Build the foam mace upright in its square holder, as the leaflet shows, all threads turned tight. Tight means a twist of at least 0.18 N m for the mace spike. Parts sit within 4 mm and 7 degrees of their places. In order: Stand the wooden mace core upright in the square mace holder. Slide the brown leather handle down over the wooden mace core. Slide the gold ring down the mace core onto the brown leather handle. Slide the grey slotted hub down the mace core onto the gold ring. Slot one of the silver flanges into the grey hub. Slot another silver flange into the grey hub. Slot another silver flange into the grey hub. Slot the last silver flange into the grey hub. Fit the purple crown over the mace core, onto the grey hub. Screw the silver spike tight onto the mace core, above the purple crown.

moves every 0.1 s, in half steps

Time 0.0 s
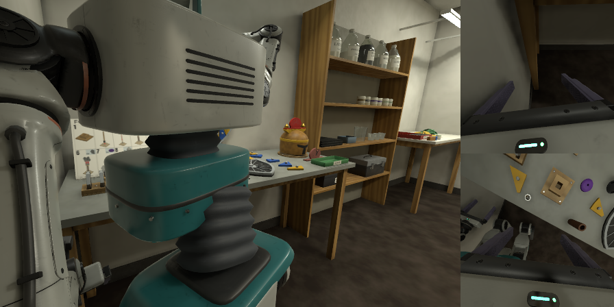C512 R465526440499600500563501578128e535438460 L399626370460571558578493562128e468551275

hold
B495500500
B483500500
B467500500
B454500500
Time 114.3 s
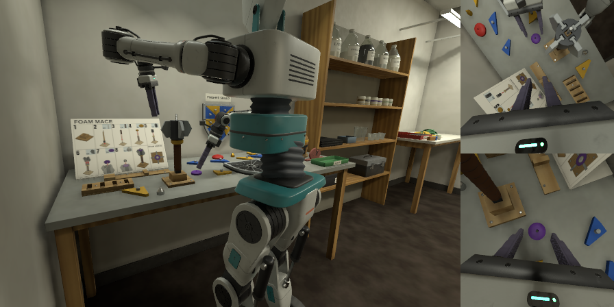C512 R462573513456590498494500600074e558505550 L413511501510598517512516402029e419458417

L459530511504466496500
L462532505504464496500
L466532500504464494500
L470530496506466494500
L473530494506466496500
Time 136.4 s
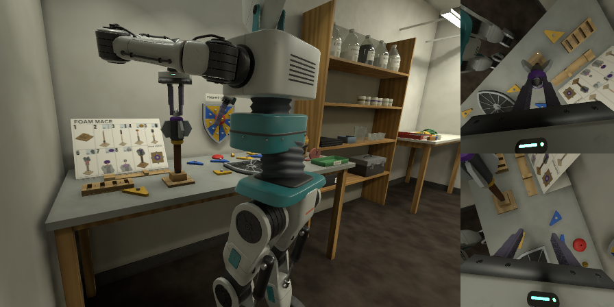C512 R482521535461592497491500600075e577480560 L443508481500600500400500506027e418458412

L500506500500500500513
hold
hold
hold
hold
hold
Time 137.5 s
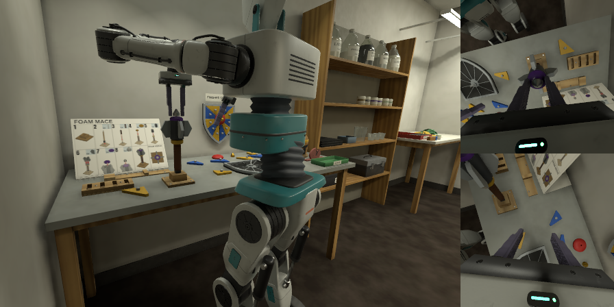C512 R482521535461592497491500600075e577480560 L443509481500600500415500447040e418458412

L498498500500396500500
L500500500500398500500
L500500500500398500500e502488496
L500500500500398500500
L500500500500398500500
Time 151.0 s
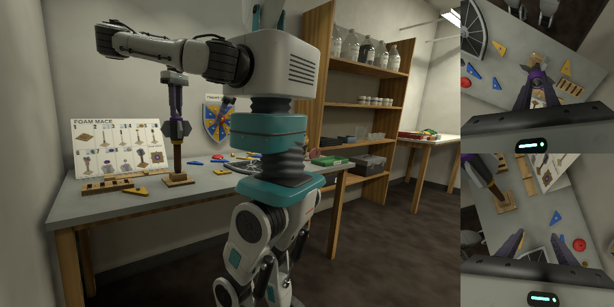C512 R482521535461592497491500600075e577480560 L443509481500600500452500412027e418456411

L500500498500604500500
L500500500500604500500e500506504
L500500500500602500500
L500500500500594500500
L500500500500560500500
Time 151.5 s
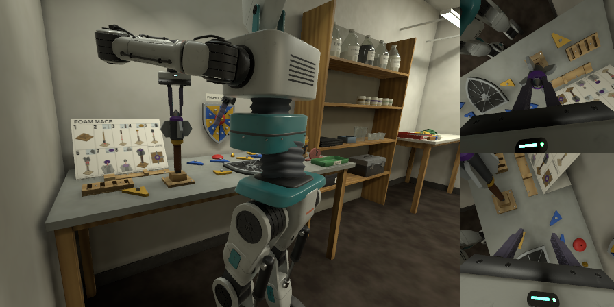C512 R482521535461592497491500600075e577480560 L443510481501600500401501489027e418459412

hold
hold
hold
L500500500500500500513
hold
hold
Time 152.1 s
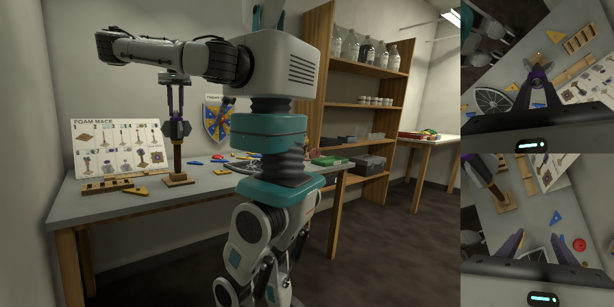C512 R482521535461592497491500600075e577480560 L443510481501600500400501498040e417460412

hold
hold
hold
L500500500500476500500
L500500500500434500500e502488500
L500500500500408500500
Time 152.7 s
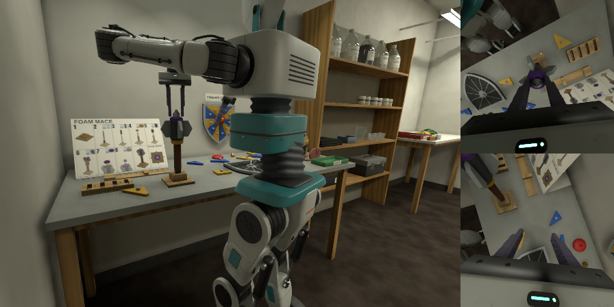C512 R482521535461592497491500600075e577480560 L443509481500600500406501466040e418458412

L500500500500400500500
L500500500500398500500e502486498
L500500500500396500500
L500500500498396500500
L500500500498398500500
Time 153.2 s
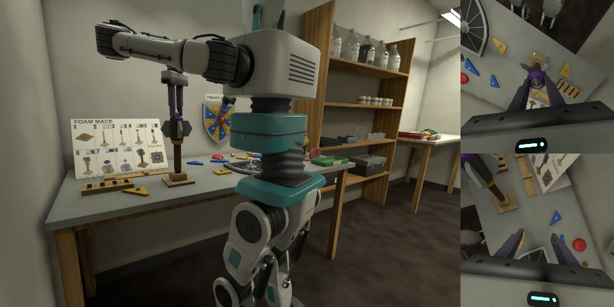C512 R482521535461592497491500600075e577480560 L443510481500600500476500403040e418456411

L500500500500398500500e502486494
L500500500500398500500
L500500500500398500500
L500500500500398500500e504484500
L500500500500398500500
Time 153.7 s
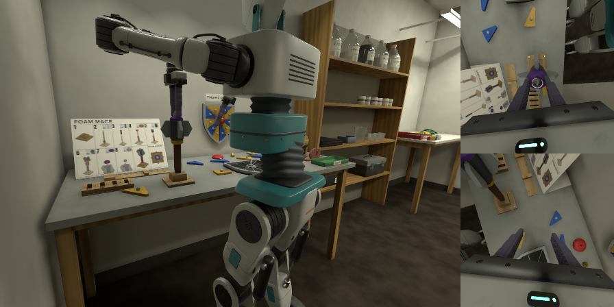C512 R482521535461592497491500600075e577480560 L443510481500600500567500426040e419452411

L500500500500398500500
L500500498500398500500
L500500500500396500500e504484498
L500500500500396500500
L500500500500398500500
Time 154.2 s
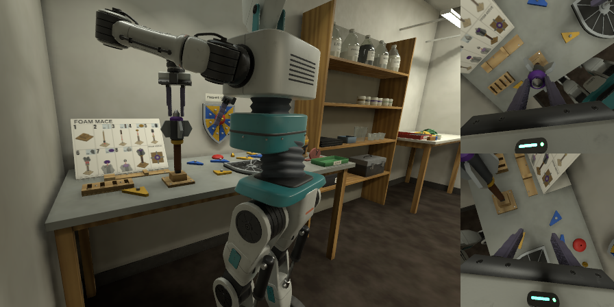C512 R482521535461592497491500600075e577480560 L443510481500600500599500515040e419449410

L500500500500398500500e506482500
L500500500500398500500
L500500500500398500500
L500500500500398500500
L500500500500398500500e506482498
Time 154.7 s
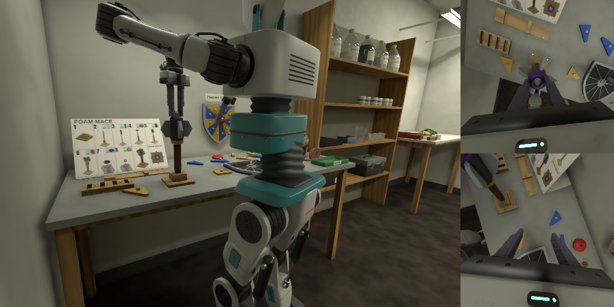C512 R482521535461592497491500600075e577480560 L443510481500600500543501590040e420445410

L500500500500398500500
L502500500500420500500
L500500500500462500500
hold
hold
L500500500500500500460
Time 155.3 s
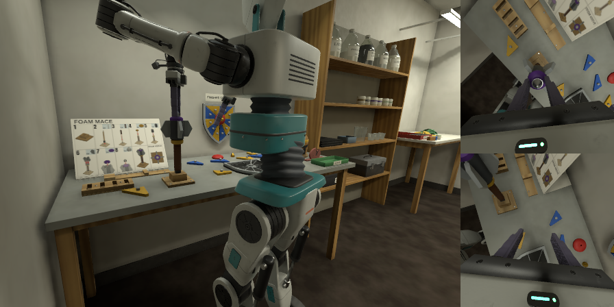C512 R482521535461592497491500600075e577480560 L443510481500600499498501600040e421442409

hold
hold
hold
hold
hold
L500500500500508500500
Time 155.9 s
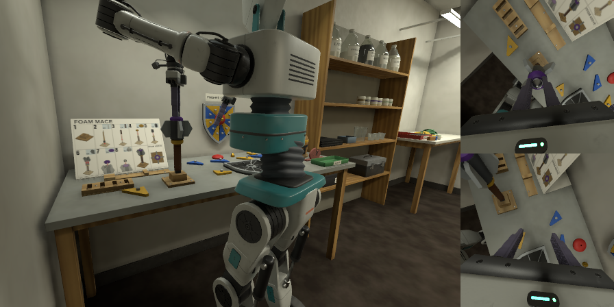C512 R482521535461592497491500600075e577480560 L443510481500600500498500600027e421442409

L500500500500544500500e498504498
L500500500500584500500
L500500500500602498500
L500500500500604498500e496512500
L500500500500602500500
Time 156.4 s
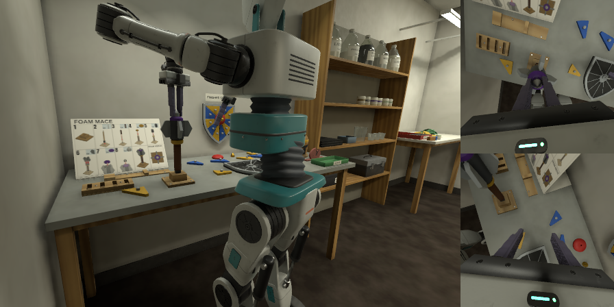C512 R482522535461592497491500600075e577480560 L443510481500600500565500576027e420445410

L500500500500602500500
L500500500500604500500
L500500500500604500500e496512500
L500500500500604500500
L500500500500604500500
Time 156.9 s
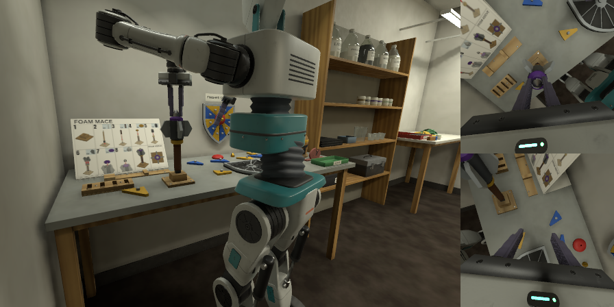C512 R482521535461592497491500600075e577480560 L443510481500600500599500487027e419450410

L500500500500604500500e498508500
L500500500500596500500
L500500500500560500500
hold
hold
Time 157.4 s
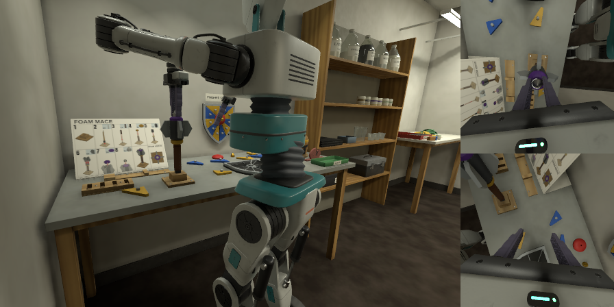C512 R482521535461592497491500600075e577480560 L443510481500600500570500429027e419452411

L500500498500500500500
L500500498500508500500
L500500500500544500500
L500500500498584500500
L500500500498600500500e498508504
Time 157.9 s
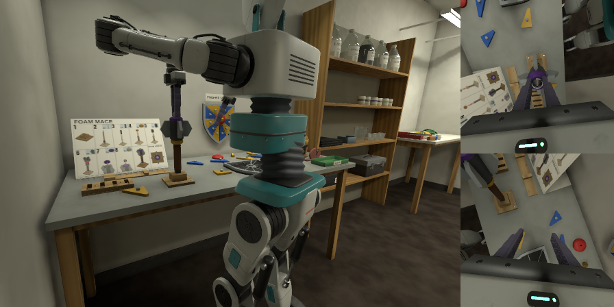C512 R482521535461592497491500600075e577480560 L443510481500600500543500410027e418454411

L500500500500596500500
L500500500500560500500
L500500500500522500500
hold
hold
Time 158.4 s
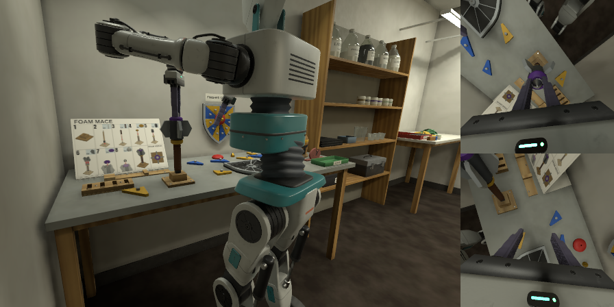C512 R482521535461592497491500600075e577480560 L443510481500600500497500400027e418455411

L500500500500526500500
L500500500500554500500
L500500500500564500500
L500500500500562500500e500502500
L500500500500538500500
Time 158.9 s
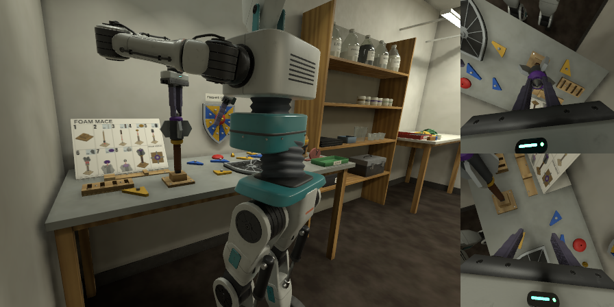C512 R482522535461592497491500600075e577480560 L443510481500600500455500411027e418456411

L500500500500512500500
hold
hold
L500500500500528500500
L500500500500556500500
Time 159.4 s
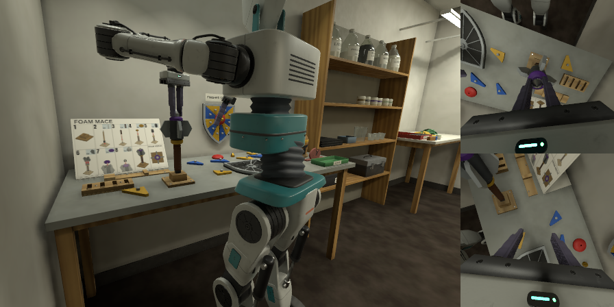C512 R482521535461592497491500600075e577480560 L443510481500600500443500418027e418456411

L500500500500564500500
L500500500500560500500
L500500500500538500500
hold
hold
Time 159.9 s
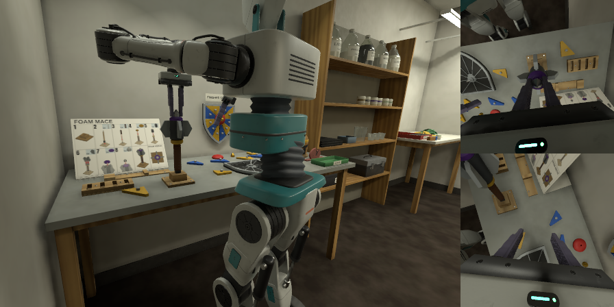C512 R482521535461592497491500600075e577480560 L443510481500600500414500448027e418458412

L500500500500528500500e500496498
L500500500500556500500
L500500500500564500500
L500500500500560500500
L500500500500536500500
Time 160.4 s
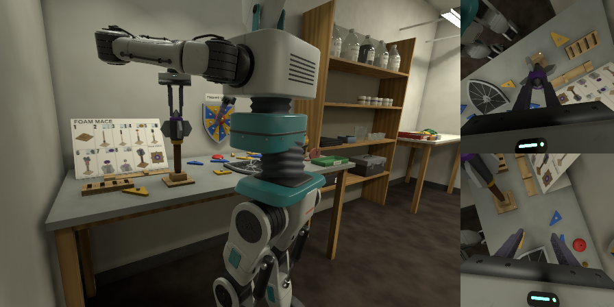C512 R482521535461592497491500600075e577480560 L443510481500600500401500490027e417459412

L500500500500512500500
hold
hold
L500500500500500500513
hold
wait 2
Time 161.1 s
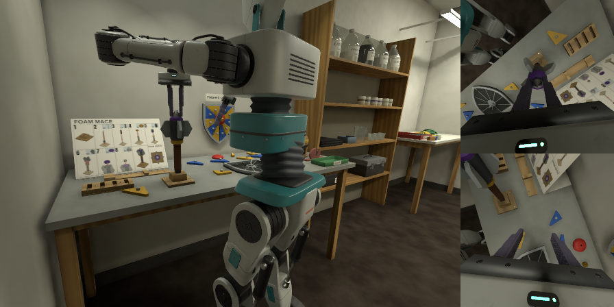C512 R482521535461592497491500600075e577480560 L443510481500600500400500495039e417460412

hold
hold
L500500500500476500500
L500500500500434500500e502488498
L500500500500406500500
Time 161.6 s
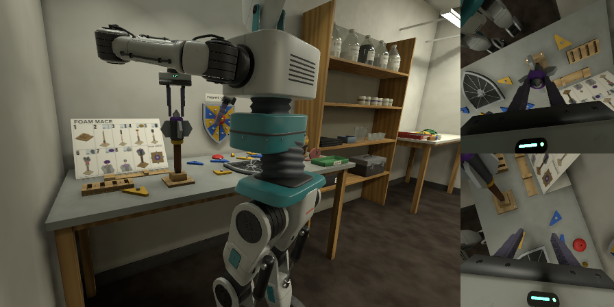C512 R482522535461592497491500600075e577480560 L443510481500600500407500463040e418459412

L500498500500400500500
L500498500500398500500e502488498
L500500500500398500500
L500502500500398500500
L500500500500398500500e502486498
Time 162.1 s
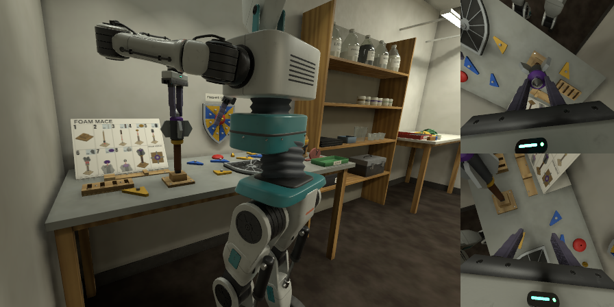C512 R482521535461592497491500600075e577480560 L443510481500600500478500402040e418456411

L500500500500396500500
L500500500500396500500
L500500500500398500500e502488496
L500500500500398500500
L500500500500422500500
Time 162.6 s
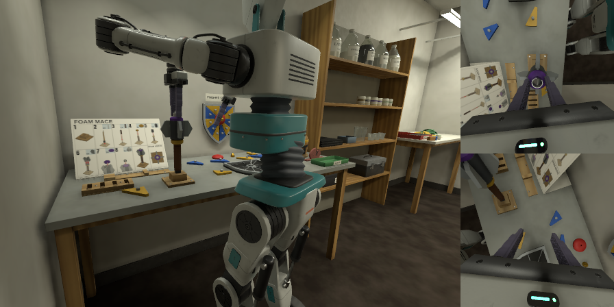C512 R482521535461592497491500600075e577480560 L443510481499600500568501426040e418452411

L500500500500462498500
hold
L500500500500500500500
hold
L500500500500502500460
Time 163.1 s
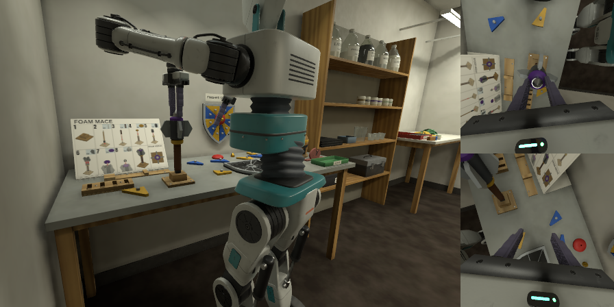C512 R482521535461592497491500600075e577480560 L443510481500600500574500433040e419452411

hold
L500500500500500500500
hold
hold
hold
L500500500500512500500
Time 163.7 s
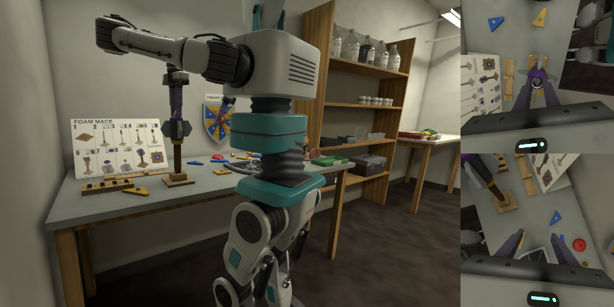C512 R482521535461592497491500600075e577480560 L443510481500600500574500433027e418452411

L500500500500534500500e500498498
L500500500500536500500
L500500500500520500500
hold
hold
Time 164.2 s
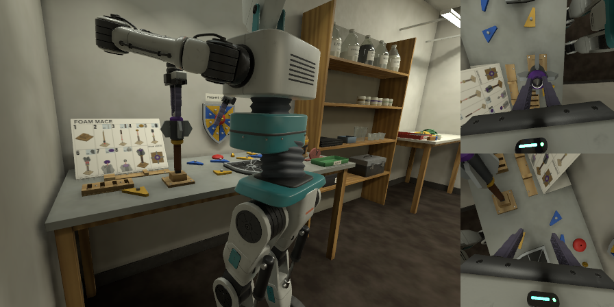C512 R482521535461592497491500600075e577480560 L443510481500600500559500419027e418452411

L500500500500528500500
L500500500500556500500
L500500500500564500500
L500500500500560500500
L500500500500538500500
